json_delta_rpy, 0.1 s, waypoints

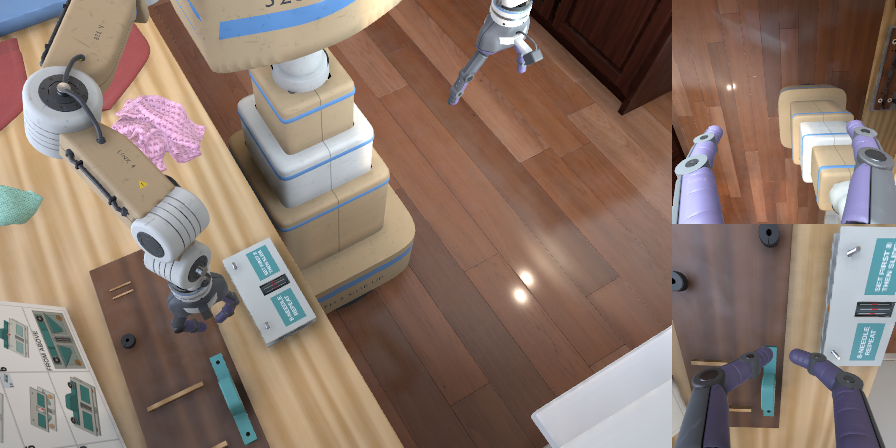R 454 -405 812, 0 1 -100, 3 100 1, 16, tips 0 -20 144, 0 13 144. L 357 200 972, 0 0 -100, 0 -100 0, 126, tips 0 75 146, 0 -74 147. Base. Camera 888 -401 1778, -44 24 -86, 49 87 -1

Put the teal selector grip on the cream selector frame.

{"right": {"position": {"x": 3.9, "y": -11.6, "z": -0.4}, "rotation": {"roll": -0.3, "pitch": 0.0, "yaw": 2.5}, "grip": 0.23, "thumb": {"thumb_x": 0.0, "thumb_y": -4.4, "thumb_z": 1.8}, "index": {"index_x": 0.0, "index_y": 10.8, "index_z": 2.7}}, "left": {"position": {"x": 0.1, "y": 0.9, "z": -0.2}, "rotation": {"roll": -0.1, "pitch": 0.0, "yaw": 0.0}}, "base": {"forward": -0.5, "left": 0.0, "turn_left": 0.0}}
